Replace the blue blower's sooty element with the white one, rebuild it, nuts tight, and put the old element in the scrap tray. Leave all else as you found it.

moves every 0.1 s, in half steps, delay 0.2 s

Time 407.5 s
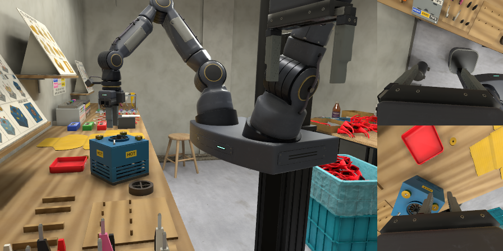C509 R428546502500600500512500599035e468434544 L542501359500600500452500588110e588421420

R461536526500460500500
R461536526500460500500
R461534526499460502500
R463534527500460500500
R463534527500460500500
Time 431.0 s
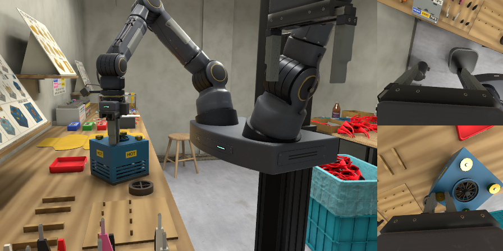C509 R442551462500600500514500599022e460440517 L542501359500600500452500588110e588421420

R502498501500606500510e518488479
R502498501500568500509
hold
hold
hold
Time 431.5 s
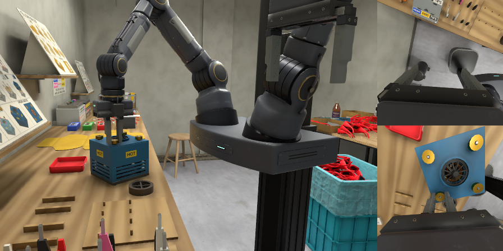C509 R442551462500600500581500559022e465437512 L542501359500600500452500588110e588421420

hold
hold
hold
R501498503500492500500
R501500504500456500500
R501500503500416500500
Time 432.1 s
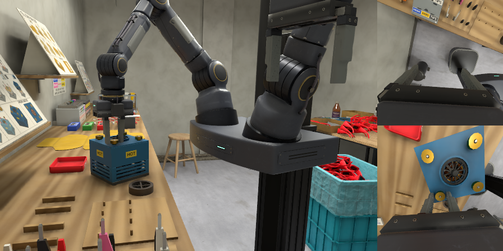C509 R442551461500600500581500559031e465437512 L542501359500600500452500588110e588421420

R501500503500394500500
R499498502500390500500
R501498503500390500500e475520527
R501500503500388500500
R501500503500388500500
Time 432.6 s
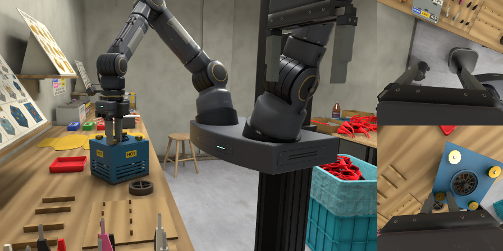C509 R442551462500600500526500597031e461439516 L542501359500600500452500588110e588421420

R502500501500388500500
R502498501500390500500
R501498503500388500500e477522523
R501498503500388500500
R501500503500390500500
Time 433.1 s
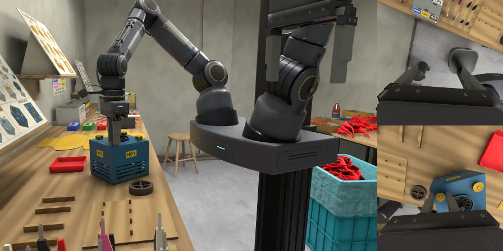C509 R442551462500600500435500576031e456444521 L542501359500600500452500588110e588421420

R501500503500390500500
R502500501500388500500
R502500501500390500500e481528518
R499498502500388500500
R499498502500390500500
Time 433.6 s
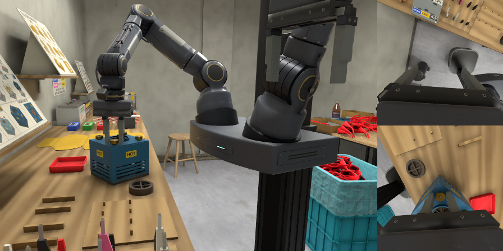C509 R442551462500600500401500487031e451449526 L542501359500600500452500588110e588421420

R502498501500388500500
R502500501500390500500e482526515
R501500503499396502500
R501500503500432500500
R501500503500472500500
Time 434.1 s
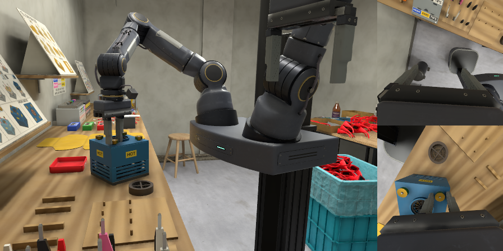C509 R442551462500600500456500410031e447456531 L542501359500600500452500588110e588421420

hold
hold
hold
R502498501500500500479
hold
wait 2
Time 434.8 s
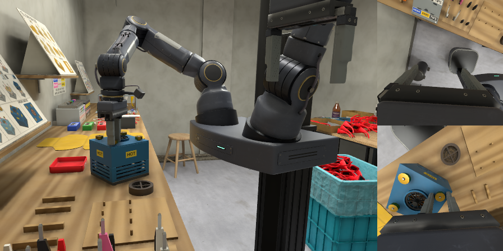C509 R442551462500600500485500401031e445457532 L542501359500600500452500588110e588421420

hold
hold
R502500501498524499500
R502500501498566499500
R502500501499598502500e512482491
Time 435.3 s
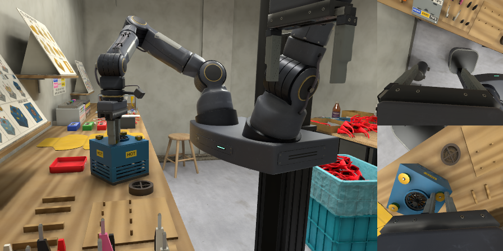C509 R442551462500600500484500401022e445457532 L542501359500600500452500588110e588421420

R502500501499608502500
R502500501500612500500
R502500501498612499500
R502500501498612499500
R502500501500612500500e514480484
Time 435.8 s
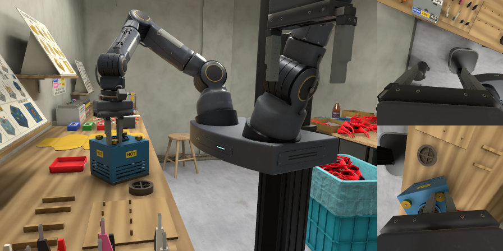C509 R442551462500600500414500449022e448453529 L542501359500600500452500588110e588421420

R502498501500612500500
R502498501500610500500
R502498501500612500500
R502498501500612500500
R502498501500612500500e517482483
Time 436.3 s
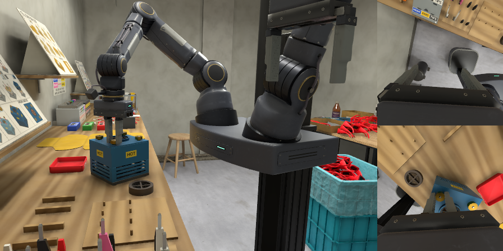C509 R442551462500600500410500543022e453447524 L542501359500600500452500588110e588421420

R502498501500610500500
R502498501500612500500
R502498501500610500500
R502498501500612500500
R502498501500612500500e518486479
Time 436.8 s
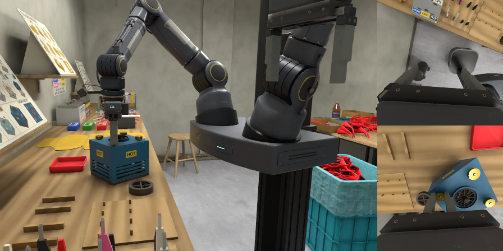C509 R442551462500600500485500599022e458442519 L542501359500600500452500588110e588421420

R502498501500610500500
R502498501500610500500
R502498501500586500510
R502498501500546500509
hold
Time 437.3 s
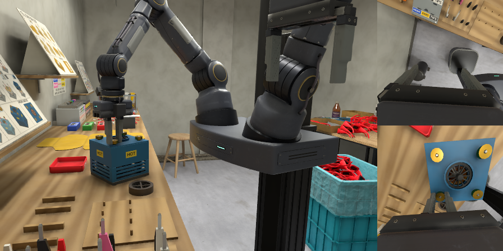C509 R442551462500600500574500567022e464438513 L542501359500600500452500588110e588421420

hold
hold
hold
R501500504500476500500
R501500503500434500500
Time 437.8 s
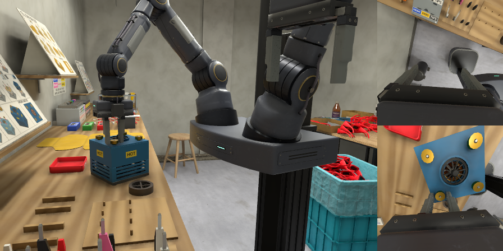C509 R442551461500600500581500559031e465437512 L542501359500600500452500588110e588421420

R501500503500402500500e476514525
R499498502499392502500
R499498502500390500500
R501500503500388500500
R501500503500388500500
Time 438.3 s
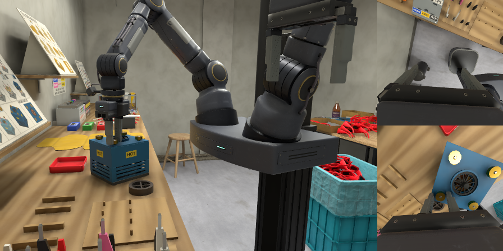C509 R442551462500600500526500597031e461439516 L542501359500600500452500588110e588421420

R503500503500390500500e476522525
R502498501500390500500
R501498503500390500500
R500498500500390500500
R501500503500388500500
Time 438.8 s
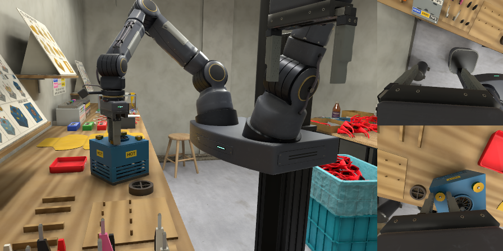C509 R442551462500600500434500575031e456444522 L542501359500600500452500588110e588421420

R502500501500390500500e478526520
R501500503500390500500
R501498503500388500500
R501498503500388500500
R502498501499390502500e483526517
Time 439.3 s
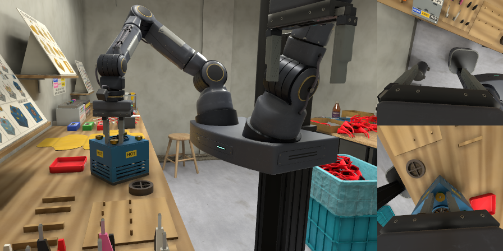C509 R442551462500600500401500486031e451449526 L542501359500600500452500588110e588421420

R502500501500390500500
R501500503500390500500
R501500503500388500500
R501500503500412500500
R501500503500454500500
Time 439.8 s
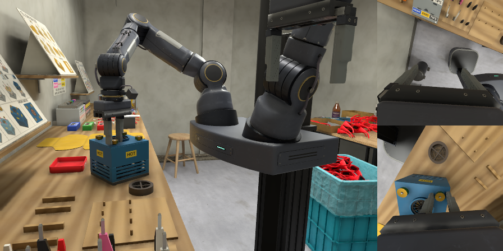C509 R442551462500600500456500410031e447455531 L542501359500600500452500588110e588421420

hold
hold
R502500501500500500479
hold
hold
hold
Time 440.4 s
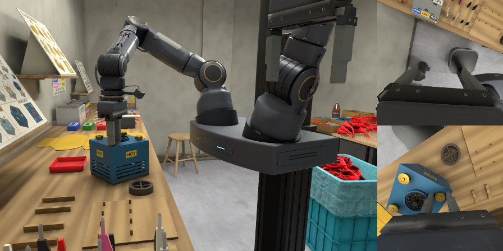C509 R442551462500600500484500401031e445458532 L542501359500600500452500588110e588421420

R501498503499508502500
R502498501499544502500e503494499
R502498501500584500500
R502498501500604500500
R501498503500610500500
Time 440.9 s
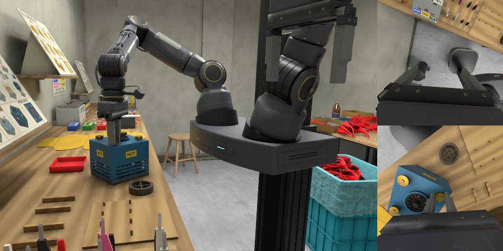C509 R442551462500600500473500404022e446457532 L542501359500600500452500588110e588421420

R501498503500610500500
R501498503500610500500e514480486
R501498503500612500500
R501498503500612500500
R501498503500610500500
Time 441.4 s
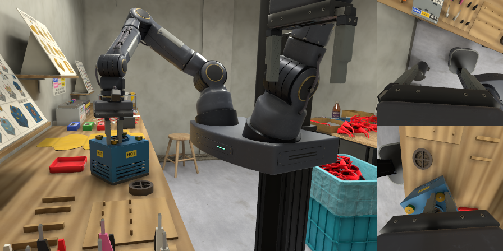C509 R442552462500600500406500465022e449451528 L542501359500600500452500588110e588421420

R501498503500610500500
R502498501500610500500e516482485
R502498501500610500500
R502498501500610500500
R502498501500610500500
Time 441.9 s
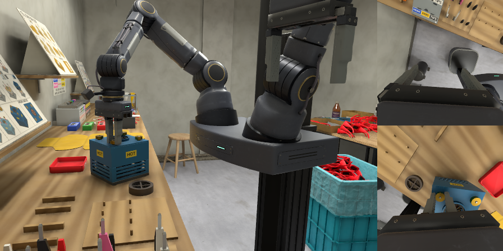C509 R442552462500600500419500558022e454445523 L542501359500600500452500588110e588421420

R502498501500610500500
R502496501500608500500e518484481
R502496501500588500500
R502496501500570500500
R502496501500562500500
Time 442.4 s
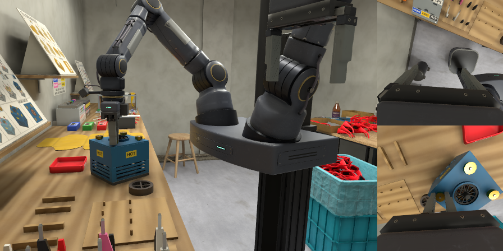C509 R442552462500600500503500600022e459441518 L542501359500600500452500588110e588421420

R502496501500556500500
R502496501499536502500
hold
hold
hold
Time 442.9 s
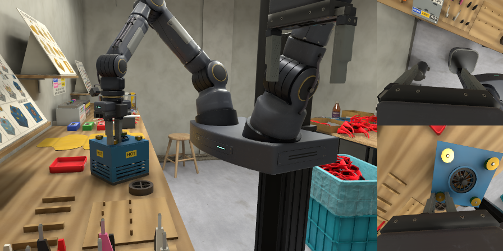C509 R442552462500600500550500586022e462438514 L542501359500600500452500588110e588421420

R502496501500502500510
hold
hold
R501498503
R501490503
R501472503
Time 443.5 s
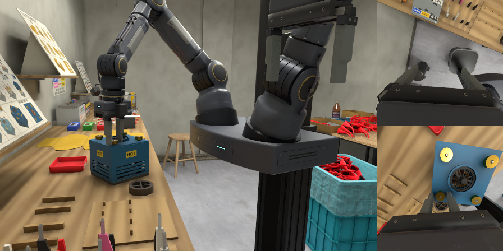C509 R442551462500600500552500586032e463438514 L542501359500600500452500588110e588421420

R507456498499494502500
R515456493501484504500
R526464486504474508500
R533472480505468508500
R535478479505464510540e515490493
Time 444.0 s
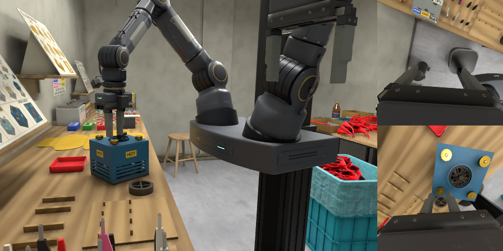C509 R443544461498600500548501588032e466435517 L542501359500600500452500588110e588421420

R535484479502464511540
R535492479502462511540
R533500478502462511540
R530512481503466510540
R528526482501472509540
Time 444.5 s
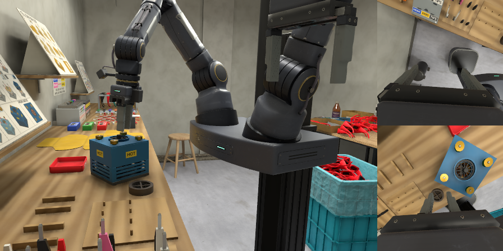C509 R451539455489599502519501598033e470432514 L542501359500600500452500588110e588421420

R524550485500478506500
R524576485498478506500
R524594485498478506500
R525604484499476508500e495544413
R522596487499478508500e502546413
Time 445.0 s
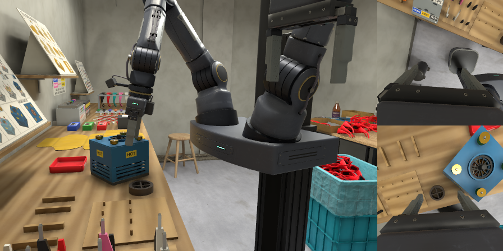C509 R458549450481598499494500600088e471434505 L542501359500600500452500588110e588421420

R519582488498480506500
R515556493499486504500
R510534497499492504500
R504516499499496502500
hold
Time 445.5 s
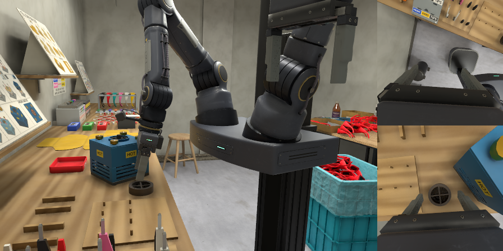C509 R463572447477597495476500597088e472445485 L542501359500600500452500588110e588421420

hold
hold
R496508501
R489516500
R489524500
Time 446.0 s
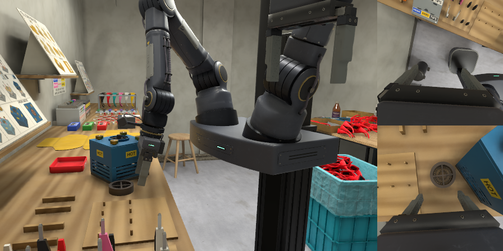C509 R464574446476597494474500597088e473446482 L542501359500600500452500588110e588421420

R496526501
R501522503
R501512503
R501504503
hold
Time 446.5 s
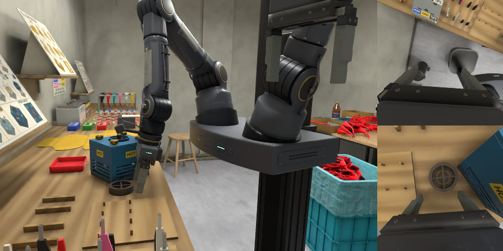C509 R462580446476597494474500597088e472450478 L542501359500600500452500588110e588421420

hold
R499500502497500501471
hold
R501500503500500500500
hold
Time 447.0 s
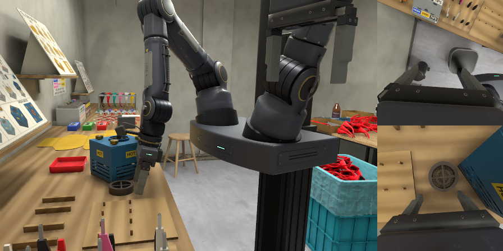C509 R462581446476597494474500597088e473451477 L542501359500600500452500588110e588421420

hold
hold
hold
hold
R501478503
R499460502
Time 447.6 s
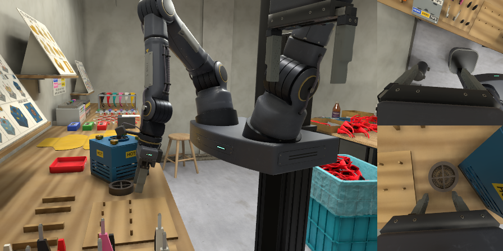C509 R462581446476597494474500597059e473451477 L542501359500600500452500588110e588421420

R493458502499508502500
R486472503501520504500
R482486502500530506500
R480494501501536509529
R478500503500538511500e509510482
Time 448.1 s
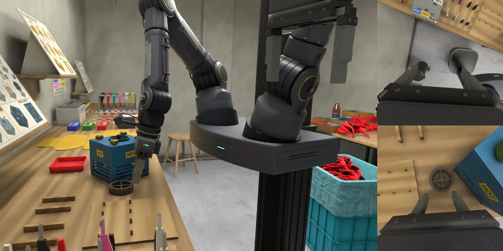C509 R460573446474596496483500599059e473446482 L542501359500600500452500588110e588421420

R478500503500538511500e507512481
R475502504501538509500
R475502504501538509500
R475502504501538509500
R478500503500538511500
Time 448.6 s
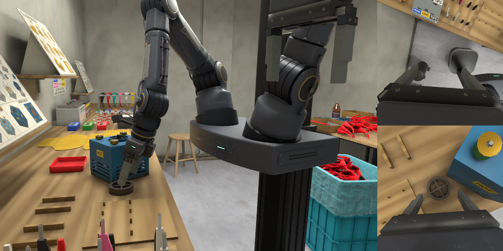C509 R454574446466594507517499599088e475448478 L542501359500600500452500588110e588421420

R484500503501530509500
R489500502500522506500
hold
R497498503499504502500
hold
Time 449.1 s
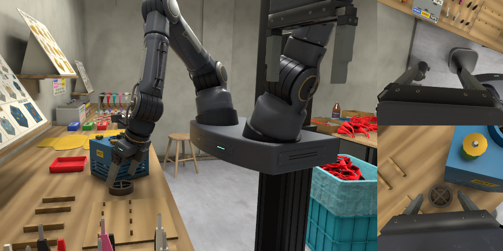C509 R450574446463591517543500590088e476452474 L542501359500600500452500588110e588421420

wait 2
R499512502
R499524502
R501528504
R501522504
R501516503
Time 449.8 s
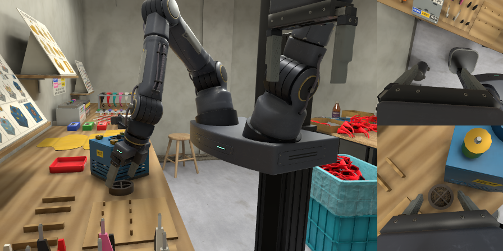C509 R449576446463591517543500590088e476453472 L542501359500600500452500588110e588421420

R499510502
R499504502
hold
hold
R501500503500502500471
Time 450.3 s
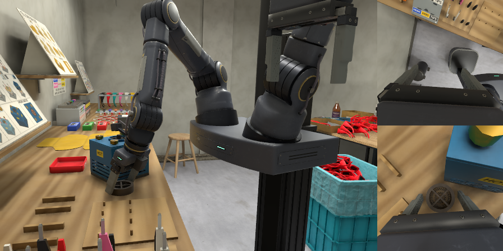C509 R449580446463591517543500590088e476456470 L542501359500600500452500588110e588421420

hold
hold
hold
hold
hold
